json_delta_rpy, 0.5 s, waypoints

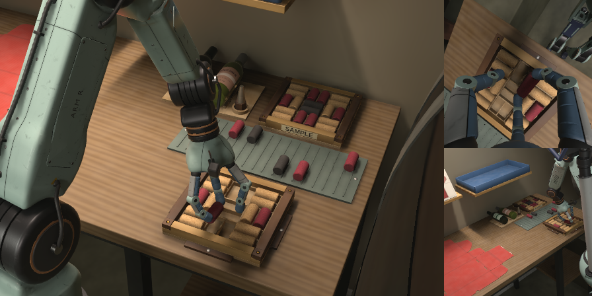R 309 -211 72, -23 -31 -92, 8 94 -34, 54, tips 0 -35 146, 31 17 147, -31 17 147. Base. Camera -543 -395 915, 76 17 -62, 24 -97 3

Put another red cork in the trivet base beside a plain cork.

{"arm": {"position": {"x": 1.0, "y": -1.1, "z": -25.3}, "rotation": {"roll": 0.1, "pitch": 0.4, "yaw": -0.8}, "grip": 0.43, "thumb": {"thumb_x": 0.0, "thumb_y": -7.0, "thumb_z": 0.0}, "index": {"index_x": 1.7, "index_y": 3.3, "index_z": -1.3}, "middle": {"middle_x": -1.5, "middle_y": 3.4, "middle_z": -1.6}}, "base": {"forward": 0.0, "left": -0.2, "turn_left": 0.0}}
